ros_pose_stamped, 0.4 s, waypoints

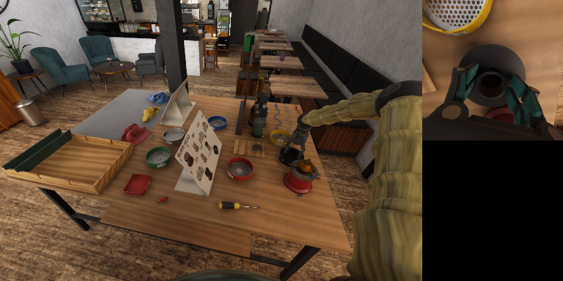R 751 -730 63, 0 0 -100, -81 -59 0, 68. Base. Head -16 40. Camera 133 -25 818, 74 -21 -64, -27 -96 0
pose: {position: {x: 0.7507, y: -0.7302, z: 0.0631}, orientation: {x: -0.892, y: 0.453, z: -0.001, w: 0.000}}
gripper: {position: 0.0679}
base: {forward: 0.0000, left: 0.0000, turn_left: 0.000}
head: {pan: -0.278, tilt: 0.698}

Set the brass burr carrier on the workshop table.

pose: {position: {x: 0.7234, y: -0.7198, z: 0.1954}, orientation: {x: -0.927, y: 0.363, z: -0.090, w: 0.033}}
head: {pan: -0.277, tilt: 0.697}
